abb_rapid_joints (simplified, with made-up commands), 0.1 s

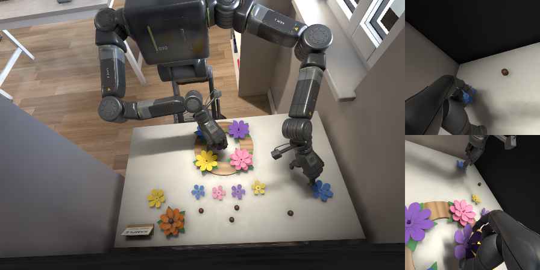R joints 65 6 -89 99 -148 73 -120, 390 145 93, 0 0 -100, 80 60 0, 38, tips 15 10 125, 15 82 125, 7 43 68, -10 41 61, -22 40 56. L joints 74 60 -91 82 46 -56 73, 560 444 83, -1 0 -100, -84 -54 1, 46, tips 15 -5 125, 15 -89 126, 6 -44 74, -9 -40 66, -22 -39 59. Torso joints 311. Base. Camera 786 154 868, -49 -8 -87, 4 99 -12
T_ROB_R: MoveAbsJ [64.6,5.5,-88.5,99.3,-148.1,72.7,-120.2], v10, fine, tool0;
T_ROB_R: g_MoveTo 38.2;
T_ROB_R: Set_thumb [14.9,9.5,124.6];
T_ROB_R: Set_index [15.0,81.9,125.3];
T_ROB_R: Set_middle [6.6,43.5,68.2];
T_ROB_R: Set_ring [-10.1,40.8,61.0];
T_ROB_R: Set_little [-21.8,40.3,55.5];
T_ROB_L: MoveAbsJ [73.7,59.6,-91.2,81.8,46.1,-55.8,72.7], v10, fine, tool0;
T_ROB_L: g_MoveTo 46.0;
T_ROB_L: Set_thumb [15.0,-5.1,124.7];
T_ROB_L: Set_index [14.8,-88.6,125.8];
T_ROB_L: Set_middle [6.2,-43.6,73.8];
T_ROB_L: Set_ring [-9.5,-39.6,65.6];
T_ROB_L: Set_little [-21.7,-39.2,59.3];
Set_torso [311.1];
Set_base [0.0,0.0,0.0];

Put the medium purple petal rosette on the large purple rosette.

T_ROB_R: MoveAbsJ [63.4,-2.5,-90.5,97.2,-150.8,76.9,-115.5], v400, fine, tool0;
T_ROB_R: g_MoveTo 23.3;
T_ROB_R: Set_thumb [15.2,13.7,124.6];
T_ROB_R: Set_index [15.3,78.4,125.2];
T_ROB_R: Set_middle [6.6,43.5,68.8];
T_ROB_R: Set_ring [-10.3,40.4,61.2];
T_ROB_R: Set_little [-21.5,40.3,55.5];
T_ROB_L: MoveAbsJ [73.3,57.4,-90.1,69.8,52.3,-49.3,61.7], v500, fine, tool0;
T_ROB_L: g_MoveTo 45.9;
T_ROB_L: Set_thumb [14.9,-5.0,124.7];
T_ROB_L: Set_index [15.3,-88.2,125.8];
T_ROB_L: Set_middle [6.2,-43.6,73.7];
T_ROB_L: Set_ring [-9.5,-39.7,65.7];
T_ROB_L: Set_little [-21.6,-39.2,59.3];
